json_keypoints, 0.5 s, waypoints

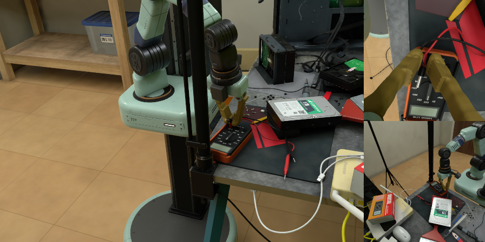R 141 250 47, -18 4 -98, 26 97 0, 7. Camera 908 479 541, -77 -36 -53, -38 92 -8
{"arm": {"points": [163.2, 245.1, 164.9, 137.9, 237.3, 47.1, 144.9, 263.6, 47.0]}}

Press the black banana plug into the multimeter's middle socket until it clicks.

{"arm": {"points": [164.2, 246.5, 169.7, 138.0, 238.0, 52.1, 144.8, 263.6, 51.7]}}
